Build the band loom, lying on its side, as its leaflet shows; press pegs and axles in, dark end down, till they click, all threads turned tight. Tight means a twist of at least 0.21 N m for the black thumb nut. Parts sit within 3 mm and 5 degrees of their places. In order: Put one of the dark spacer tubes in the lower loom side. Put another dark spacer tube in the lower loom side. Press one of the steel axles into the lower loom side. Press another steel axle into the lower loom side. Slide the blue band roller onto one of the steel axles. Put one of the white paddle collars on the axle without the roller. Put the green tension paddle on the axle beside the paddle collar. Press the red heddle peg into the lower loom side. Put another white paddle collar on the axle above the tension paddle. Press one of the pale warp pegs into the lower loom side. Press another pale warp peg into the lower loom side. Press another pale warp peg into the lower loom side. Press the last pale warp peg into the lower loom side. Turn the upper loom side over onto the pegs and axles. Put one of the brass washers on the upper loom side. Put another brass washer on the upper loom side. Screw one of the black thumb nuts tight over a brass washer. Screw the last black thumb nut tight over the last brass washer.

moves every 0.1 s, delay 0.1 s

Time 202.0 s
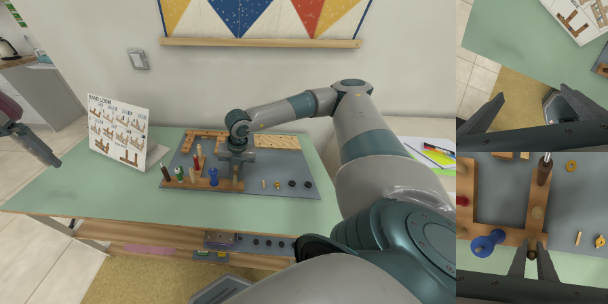C544 R507632345500600500600500492019e590552360 L357587318500600500589500546128e343533235 E472543

hold
hold
R501499499
R501499499500500500514
hold
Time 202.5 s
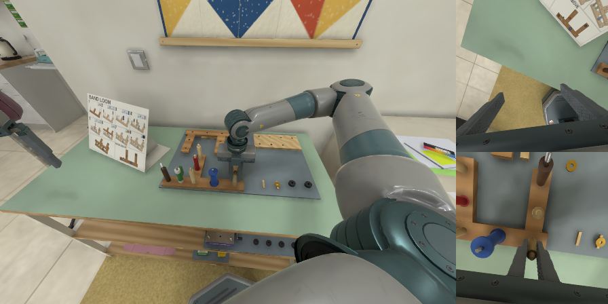C544 R507632345500600500600500492019e590552360 L357587318500600500589500546128e343533235 E472543

hold
hold
R500498500
R500489499
R500476500
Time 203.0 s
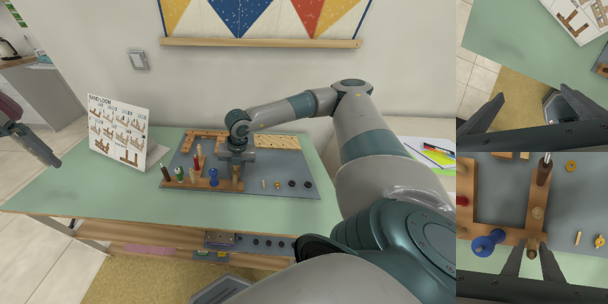C544 R507631345500600500600500492033e590552360 L357587318500600500589500546128e343533235 E472543

R499460504
R498449512
R494447526
R491454541500500500532e495475499
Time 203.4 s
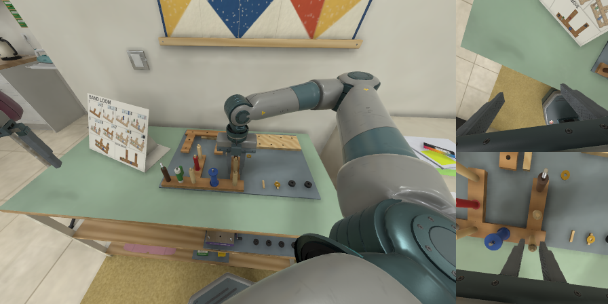C544 R506617349500600500600500492033e590545359 L357587318500600500589500546128e343533235 E472543

R488470555
R485483564
R485494569
R484499571
